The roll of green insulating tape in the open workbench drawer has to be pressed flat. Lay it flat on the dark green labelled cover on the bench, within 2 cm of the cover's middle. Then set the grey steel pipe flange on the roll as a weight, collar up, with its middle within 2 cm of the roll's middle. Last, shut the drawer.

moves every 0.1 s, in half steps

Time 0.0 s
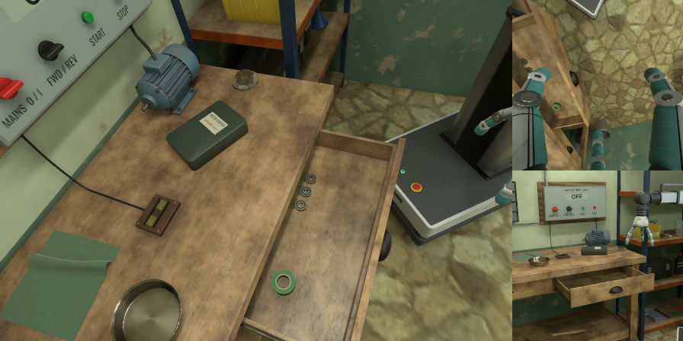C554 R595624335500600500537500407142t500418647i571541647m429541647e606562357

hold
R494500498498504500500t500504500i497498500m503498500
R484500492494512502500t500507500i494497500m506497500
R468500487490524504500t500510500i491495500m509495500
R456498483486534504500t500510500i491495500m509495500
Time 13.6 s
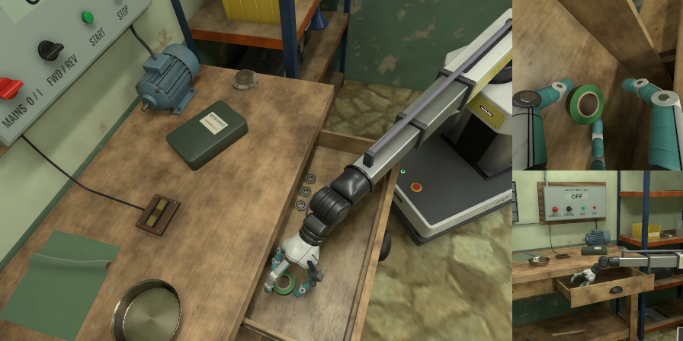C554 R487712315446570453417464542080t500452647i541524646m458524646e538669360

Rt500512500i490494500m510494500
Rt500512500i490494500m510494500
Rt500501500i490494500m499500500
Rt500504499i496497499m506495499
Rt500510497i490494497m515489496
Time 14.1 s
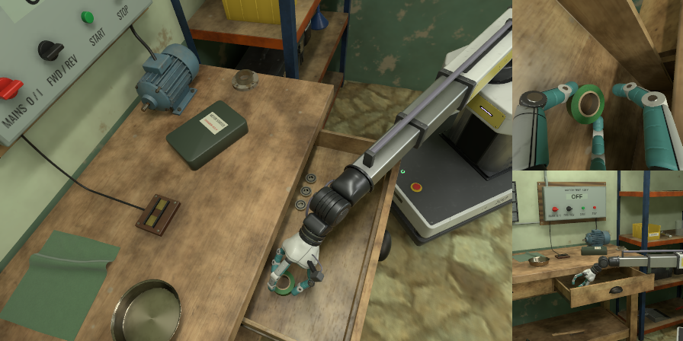C554 R487712315446570453417464542062t500459647i529517646m464522647e538669360

Rt500517495i485491493m523485492
Ri486492494
Rt500520495i488493495m520481492
Rt500520495i494497499m515479494
R502498500498500502500i497499500m513477494
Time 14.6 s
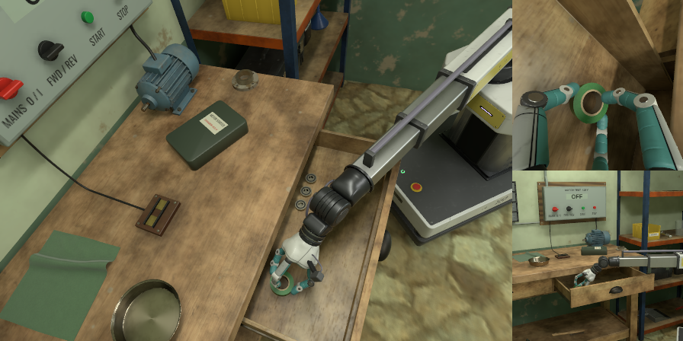C554 R487712315446569453417464542045t500462646i513507640m472526646e538669360

R506494498m513476493
R512492496496500504500m514474492
R518490496496500504500
R520492495496500504500
R518492494m514474492
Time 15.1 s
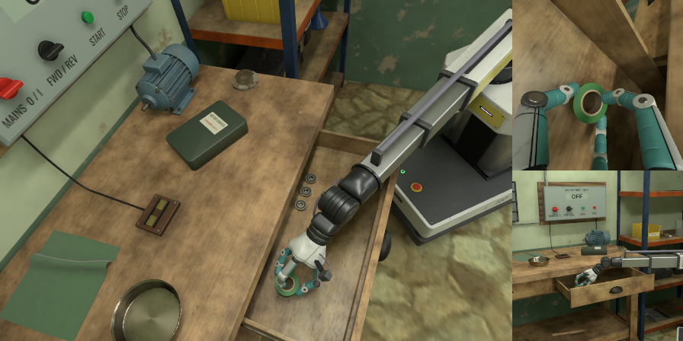C554 R491710314443566450418463544045t500462646i512507640m470525646e543669361

R512496494
R506498498
Rm513474492
hold
hold
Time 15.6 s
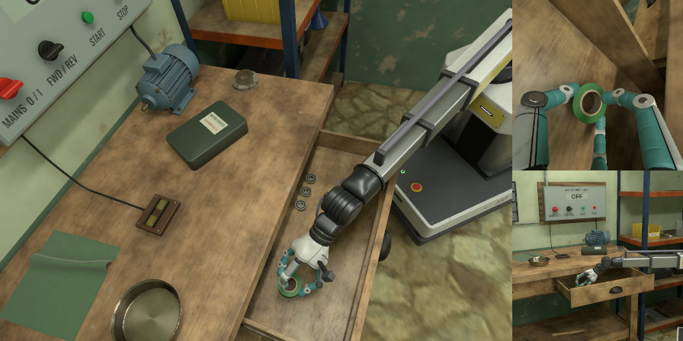C554 R492709313443566450418463544046t500461647i512507640m469523646e544669360

R500494500
R500486500e500488500
R500474500e502476500
R500464500e502466500
R500454500m514474492e502458502
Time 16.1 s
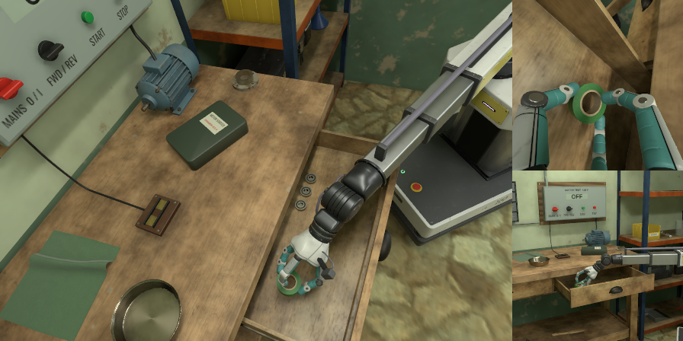C554 R492703313443566450418463544046t500461646i512507640m468523646e544664360

R500444500e504454504
R500440500e506454506
R500442500e504454504
R500446500502500498500e502456502
R500446500e502456502
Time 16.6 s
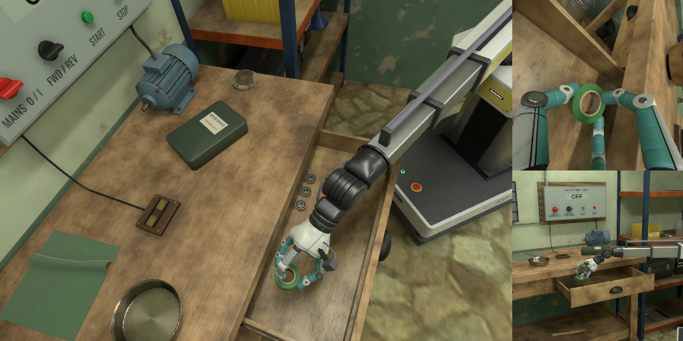C554 R492690313442564449419462544046t500461646i512507640m466522647e545651361

R500446500e502456502
R500448500e500456500
R500446500e502456500
R500448500e502456500
R500448500e502456500
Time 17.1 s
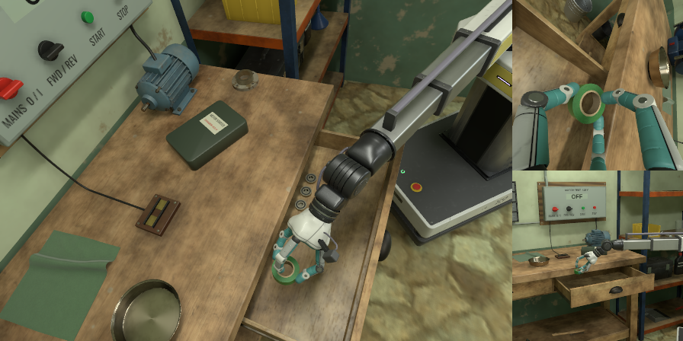C554 R492677313442564449419462544047t500461646i512507640m466522647e545639361

R500448500e502456502
R500448500e500456502
R500448500e500456502
R500448502e500456500
R500450502e500456500
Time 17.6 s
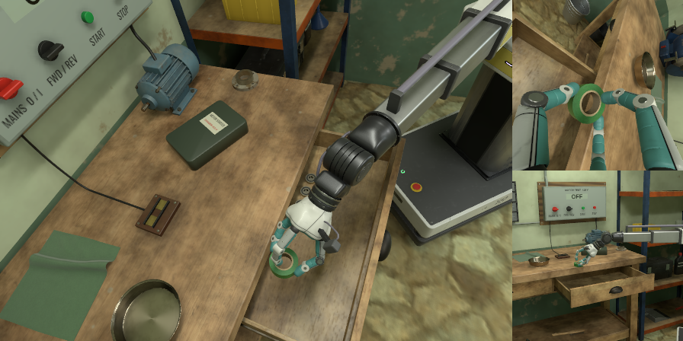C554 R492665313442564449419462544047t500461646i512507640m466522647e545626361

R500458500e498456498
R500468500e496462496
R500482500e498480498
hold
hold
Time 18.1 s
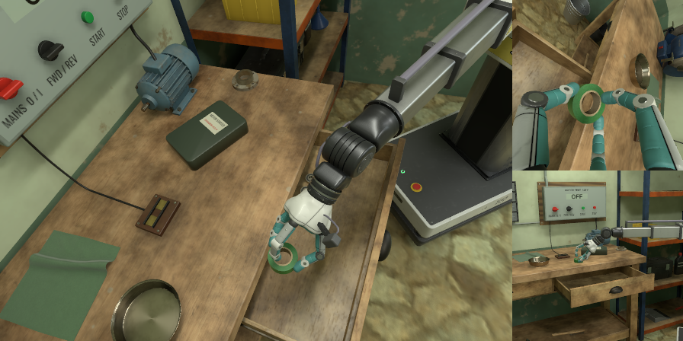C554 R492659313443566450418462544047t500461646i512507640m466522647e545619361

R494496512498502502500
R489490528496504504500
R479488549496506506500
R470486563496508506500
R456490573496510504500
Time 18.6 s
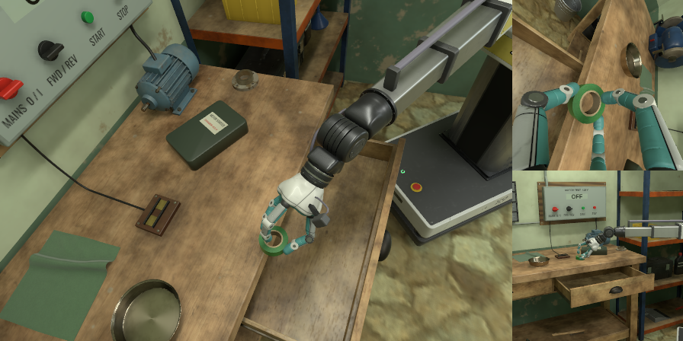C554 R487657324438562451422461549047t500461646i512507640m466522647e544619369

R448494577498510502500
R444496582500512502500
R444496584500512502500
R446498583500512502500
R448498585500512500500
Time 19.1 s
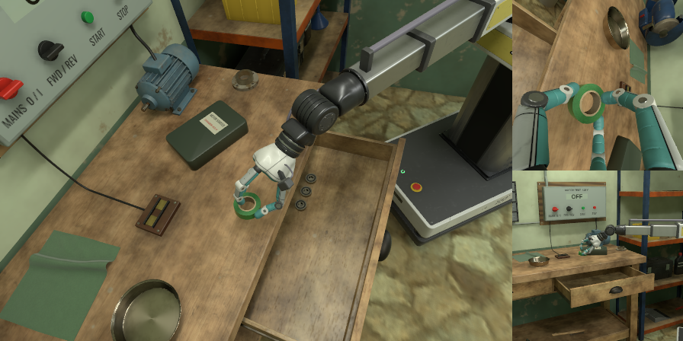C554 R472656346432560457428460557047t500461646i512507640m466522647e535619384

R450498585500512500500
R452498587500512500500
R452498587500512500500
R454498587500512500500
R456498587500512500500
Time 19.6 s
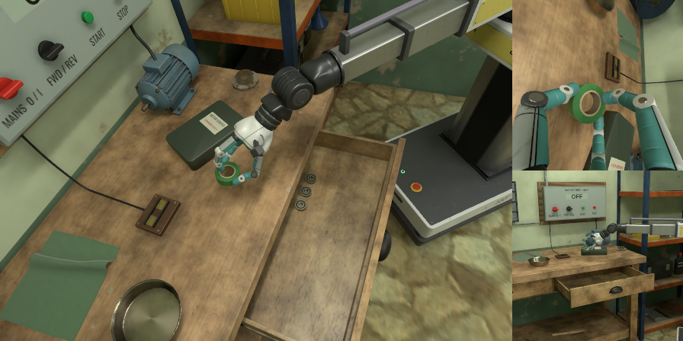C554 R460656370428560464435460564047t500461646i512507640m466522647e526619401

R456498589500512500500
R458498591500512500500
R460500591500512500500
R464500591502512500500
R464500591502512500500
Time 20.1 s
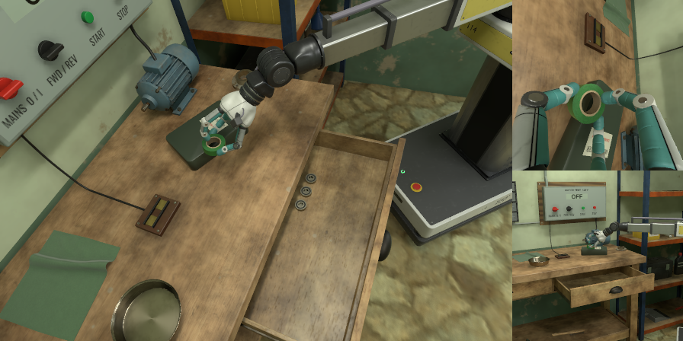C554 R449656394425560472442460571047t500461646i512507640m466522647e519619418

R464500591500512500500
R462504589500512498500
R464510577502512494500
R466514561504510492500
R473510541504506494500
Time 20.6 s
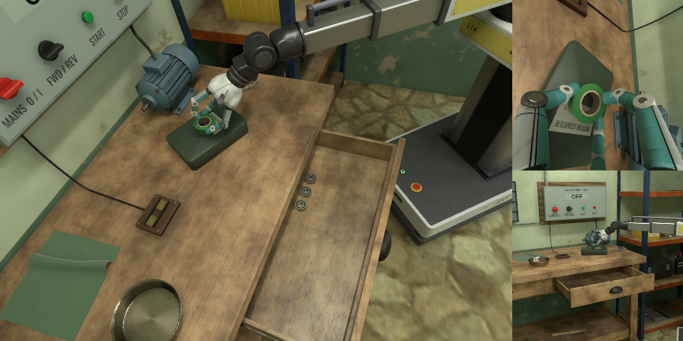C554 R440658414425563480447461576047t500461646i512507640m466522647e511619432

R483506526502504496500
R492504514
hold
hold
hold
R500500496500500498500
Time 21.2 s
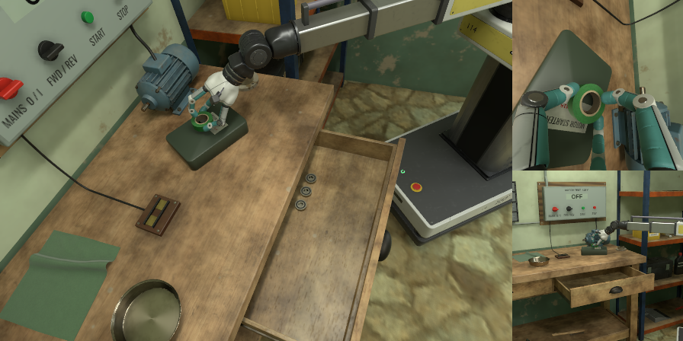C554 R439658417426564481448462576047t500461646i512507640m466522647e508619434

R502504494
R504506492500500498500
R506506490502500496500
R504506492502500496500
R500508496502500494500
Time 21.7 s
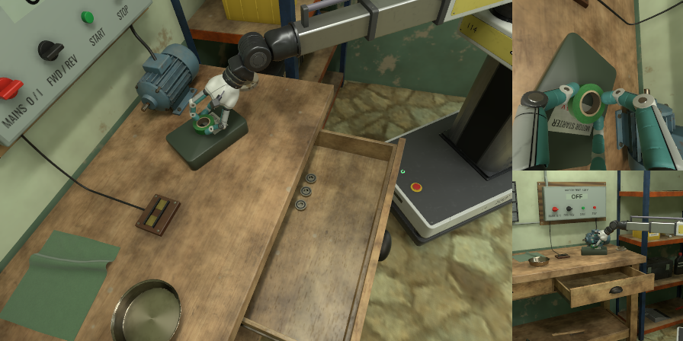C554 R440660415428567482446463576047t500461646i512507640m466522647e508619432

R498512500502500492500
R496512500502500492500
R496512500502500494500
R500500500500500500500
hold
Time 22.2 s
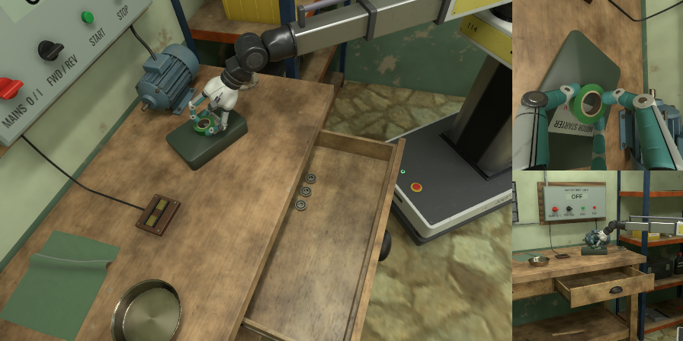C554 R440661415431570482445464576046t500462646i512507640m466523647e506619432

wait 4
Rt501512497m513484495
R500500502t500503500m503496500
R500498502500500502500t500499500m499500500
Ri501501500
R500498500500500502500t500499499
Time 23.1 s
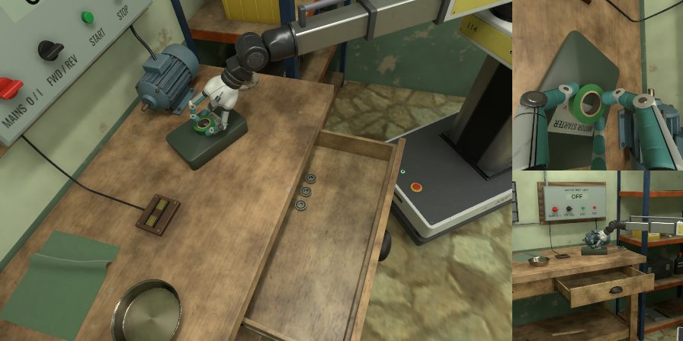C554 R440661415430569482445464576049t500460646i513508640m464525647e506618432

R500496500t500499500i502501501m500499500
R500496500500500504500t500497500i504502501m497501500
R500494500498500504500t500492500i513507503m493502499
R502494500498500504500t500489500i521512505m490503499
R502494502t500488500i526515505m490504499
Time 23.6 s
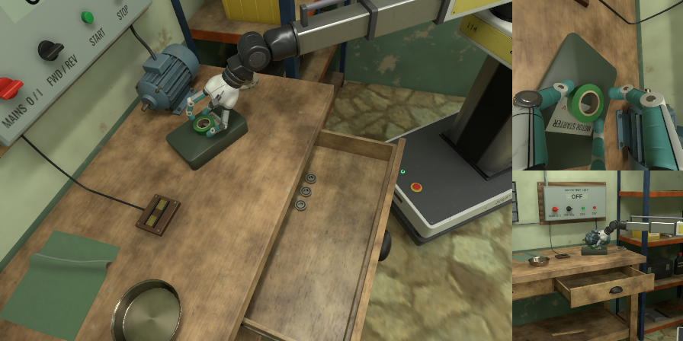C554 R440660415428567482446463576071t500451646i527516644m457526646e507618432

R502496500500500502500t500489500i523513503m490504500
Rt500494500i516509501m494502500
Rt500498500m498501500
Rt500502500m501499500
Rt500502500m502499500
hold
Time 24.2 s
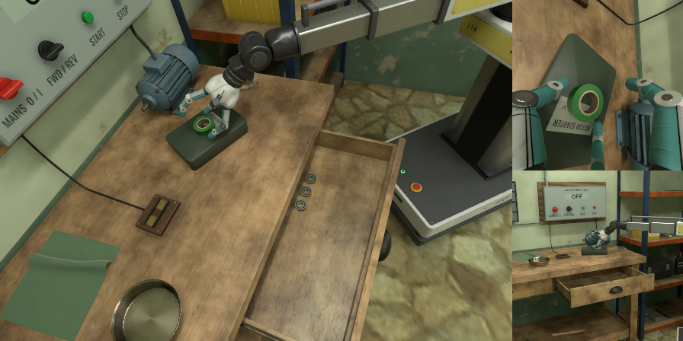C554 R440659415428567482447463576094t500445646i547527646m451528646e508618432

R502496502498500502500
R508488504498500508500m501499500
R522480505496500512500
R536472509496500516500
R549476527496502516500
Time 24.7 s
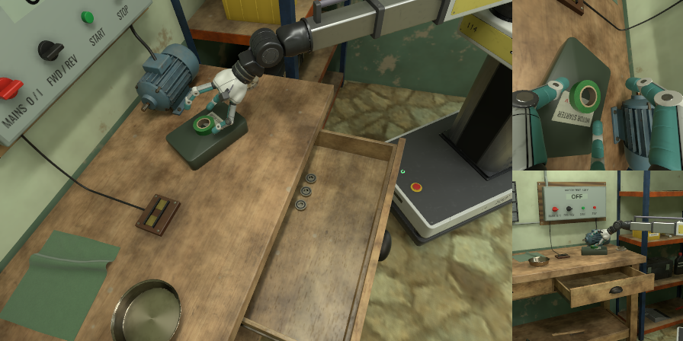C554 R445655417422559480450459577093t500445646i547527646m452528646e515618434

R557486553498506508500
R556496577500510502500t500502500i497498500m503498500
R542498589500514500500t500505500i493496500m507496500
R531500597500518500500t500500501i499499500m501500500
R523502599500518500500t500501500m499500500
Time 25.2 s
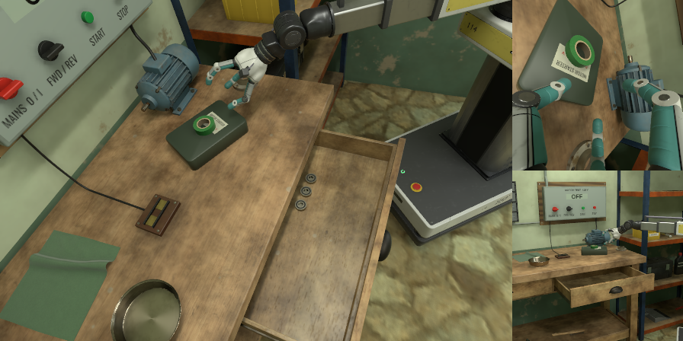C554 R457654438419557489461459582086t500447647i543525646m456526647e530618448

R521500601500520500500m499501500
R517500602500520500500i501501500
R517500600500518500500t500501500
R519502602500518500500t500501500i499500500m501499500
R518504592500518498500t500502500i497498500m502498500
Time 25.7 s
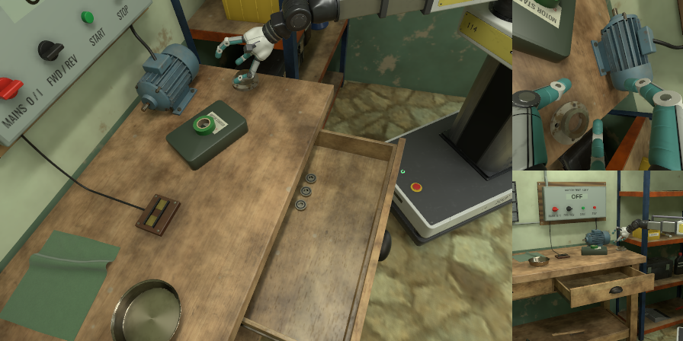C554 R462654465418557503475459588087t500448646i545526646m455526646e537618464

R518510576500514494500t500506500i493496500m507496500
R515512554500510494500t500501500i500499500m501500500
R513510538500508494500
R507506520i503502500
R502502508m498501500
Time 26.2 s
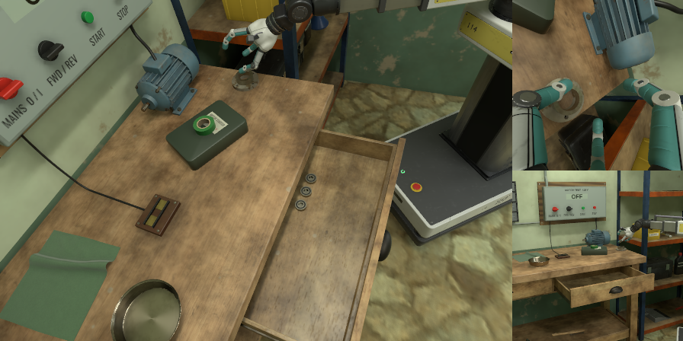C554 R466656477421561508479461590084t500450646i543525646m457525646e539618472

Rt500499500
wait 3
R500502500
R500510500e500512498
R500526500e500526498
R500536500e500536498
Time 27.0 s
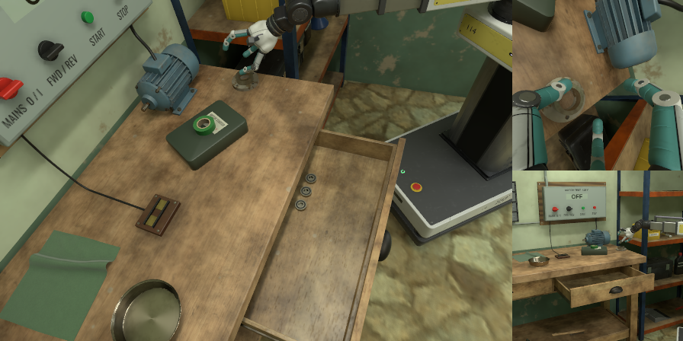C554 R466658477421561508479461590085t500449646i543525646m456525647e539621472

R500532500e500532498
R500518500e500518500
hold
hold
hold
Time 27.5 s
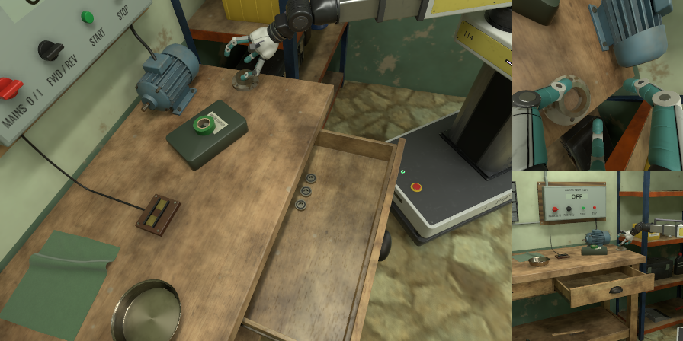C554 R466663477421561508479461590085t500449646i543525646m456525647e539625472

R500502496
R498504492500500498500
R498506490500500496500
R498506490
R500504490500500496500
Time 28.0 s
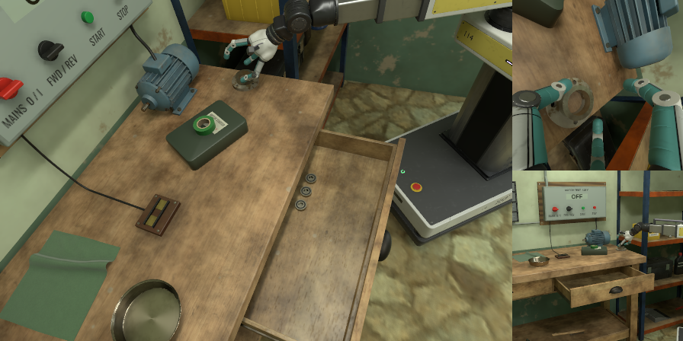C554 R465664475422563508478461590085t500449646i543525646m456525647e538625471

R500506492500500496500
R498510496500500494500
R498510498500500494500
R498512500500500492500
R498512500498500492500
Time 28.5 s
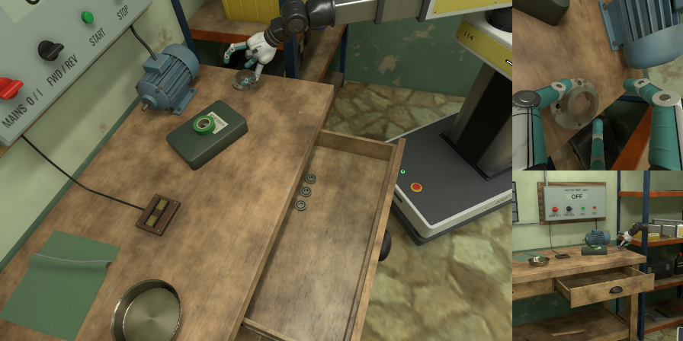C554 R465666474426567508476463590085t500449646i543525646m456525647e535625470

R498512500498500492500
R500510500500500492500
R498510500500500492500
R498512500500500492500
R498512500500500492500
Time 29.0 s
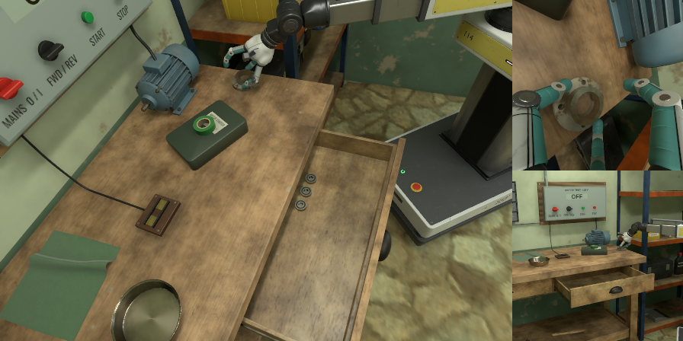C554 R465670474431572508474465590085t500449646i543525646m457526646e532625470

R498510500500500492500
R498498500500500502500
Rm496498501
Rm496498501
R500498500
Rm496499500
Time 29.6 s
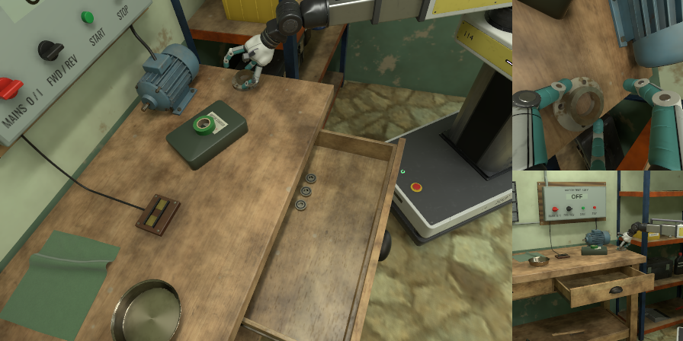C554 R465669474431572508474465590084t500449646i543525646m457526647e532625470

hold
Rt500503500i498498500m501497500
Rt500506500i495497500m505496500
Rt500505500i492495500m508495500
Rt500499500i490494500m510494500
Rt500498500i490494500m500500499
Ri490494500m499500500
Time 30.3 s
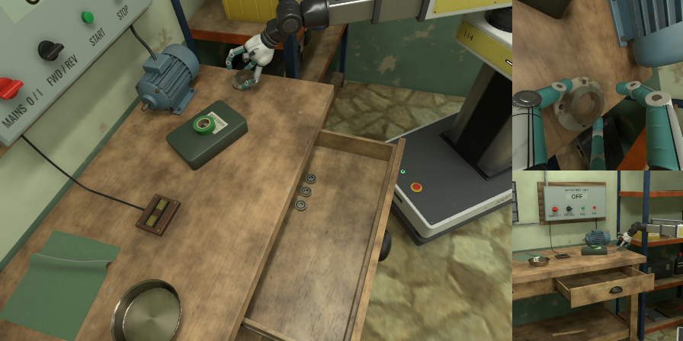C554 R465670474431572508474465590071t500450647i533519646m462522647e532625470

Rt500503500i499500500m503498499
Rt500511499i493496498m513492498
Rt500519497i485492494m522487494
Rt500522496i481489492m525485492
Ri486492494m522483492
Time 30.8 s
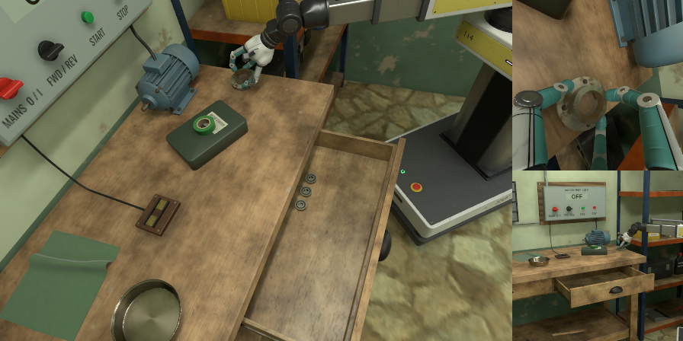C554 R465670474431572508474465590053t500453647i516509641m471525646e532625470

Rt500523495i492495497m518479492
Ri497498500m514477493
Rm512476493
hold
R502496500m512474493
R502486500e500488500
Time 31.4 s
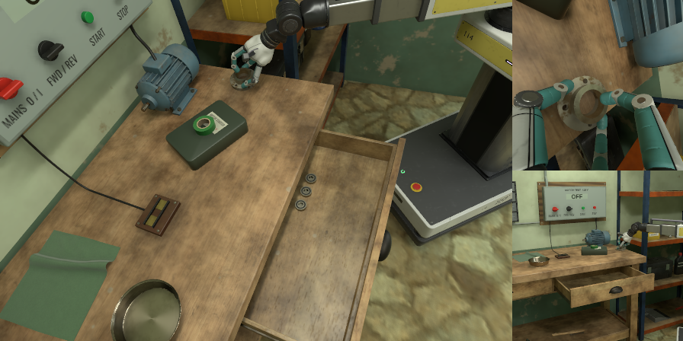C554 R465669474431572508474465590049t500452647i511506640m472525646e532625470

R500470500m511473493e500472500
R500454500e502460500
R502444500e506454500
R502442500e508454500
R502448500e504454500
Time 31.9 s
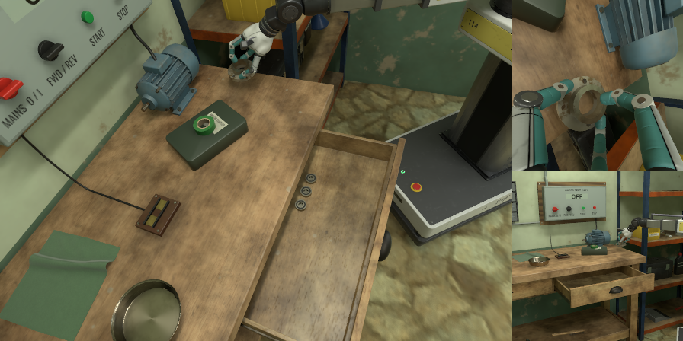C554 R465658474430571508474465590050t500452647i511506640m470524646e532615470

R500460500m513473492e498458500
R502478500
hold
Rm512473492
R500500500
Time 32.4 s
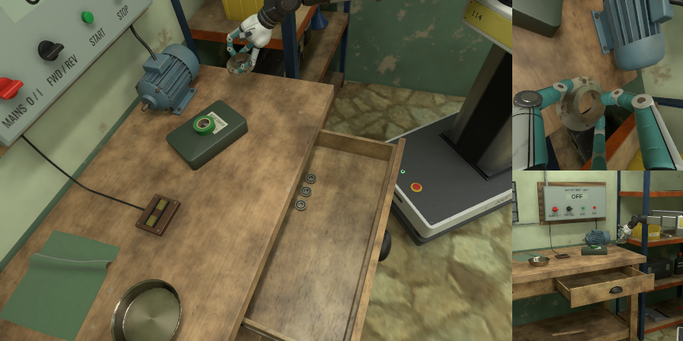C554 R465653474431572508474465590051t500451647i511506640m468523647e532609470

hold
R500498498
R496494488500498504500t500522495i497498499m527490491
R491488474500496508500m529492490
R487484456500492510500
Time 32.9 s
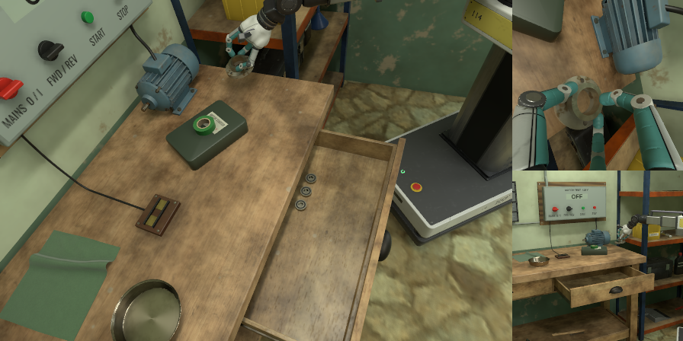C554 R463652471429570507474464590041t500460646i509505639m473522646e532609468

R484480438500488512500m520481490
R480482421500486510500m513476492
R478490409500484506500m511474492
R469494405500482504500
R462496409500482502500
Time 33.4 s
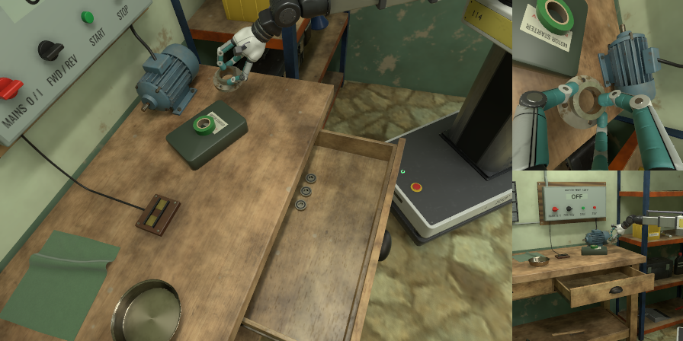C554 R457649450424565498465462585039t500459647i508504639m476523646e528609455

R456496411498484502500
R454498411498484502500m513476491
R456500411500484500500
R458502411500482498500m513475491
R462508421502484496500
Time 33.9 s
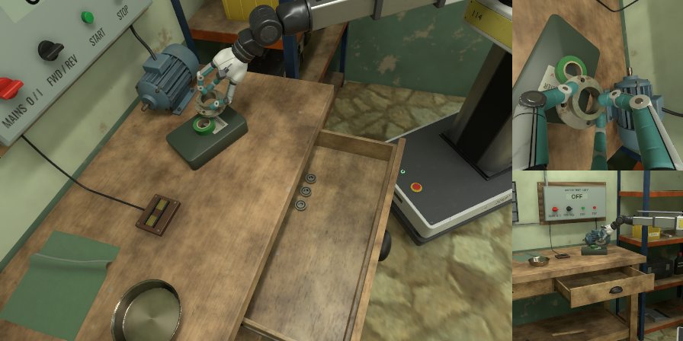C554 R445649426425565486452462579040t500459647i508504639m473521646e515609440

R470512435502488492500
R479512455502492492500
R487508470500494494500
R494504484
hold
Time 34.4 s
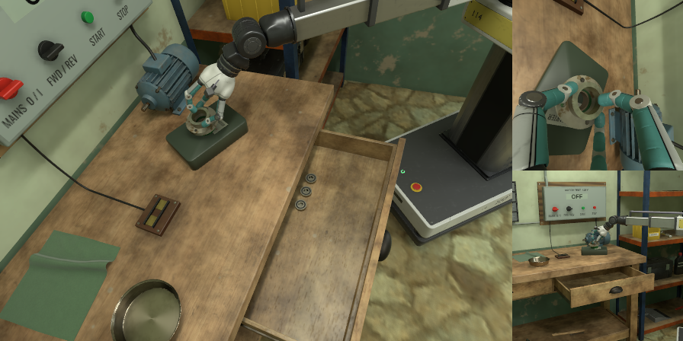C554 R439652415430569482445464575041t500459647i508504639m472520647e506609432

hold
Rm515476490
hold
hold
hold
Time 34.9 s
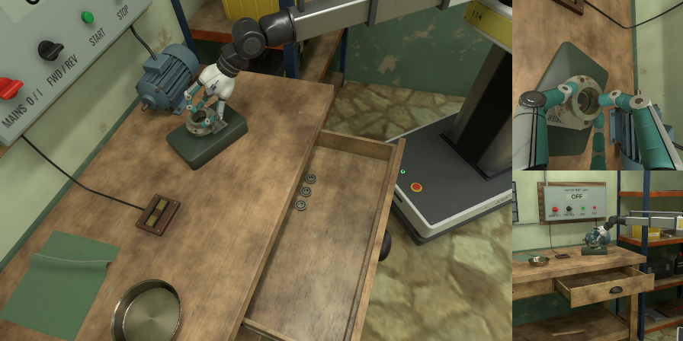C554 R439652415430569481445464575041t500459647i508504639m471520647e506609432

R500502500502500498500
R500506500502500496500
R498508500502500494500
R498510500502500494500
R502496500500500502500
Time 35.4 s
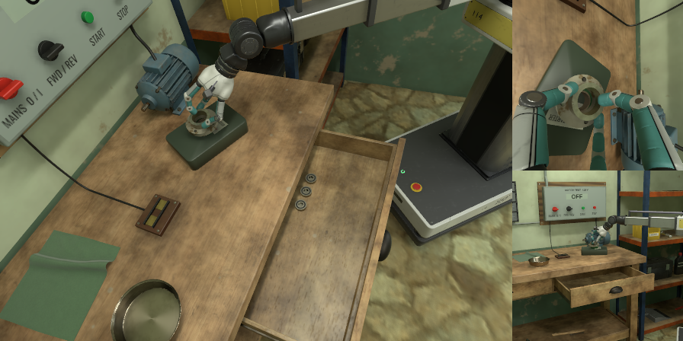C554 R439653415432572482443465575041t500460646i508504639m470520647e504609432

hold
hold
hold
R500498500
hold
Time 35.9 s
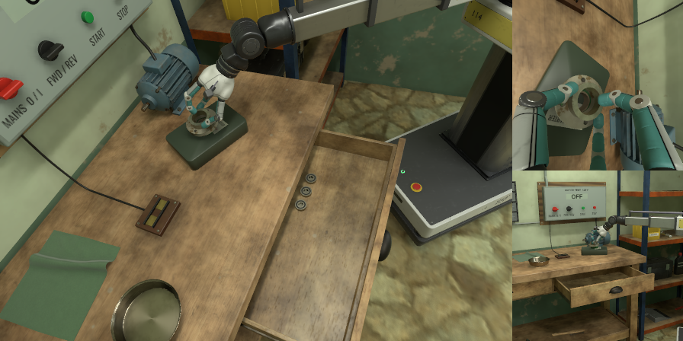C554 R439652415431570482444464575041t500459646i508504639m469519647e505609432

Rt500513497m514486494
R502498502500500500500t500503499m503496499
Rt500499500m499500500
R502498502500500502500i501501500m499500500
R502496500
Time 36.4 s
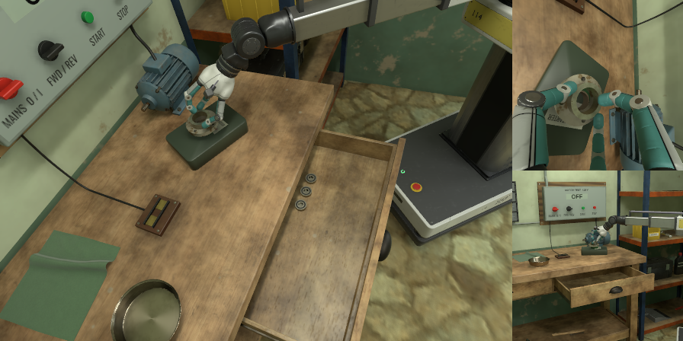C554 R439652415430570482445464575044t500457647i508505639m468520647e506609432

R500496500498500502500t500499500i502501500m499500500
R500496500t500497500i504502501m497502500
R500496500500500502500t500492500i513508505m493503500
R502496500500500502500t500490500i522513507m491504500
R502494500498500504500t500489500i528516506m490504499
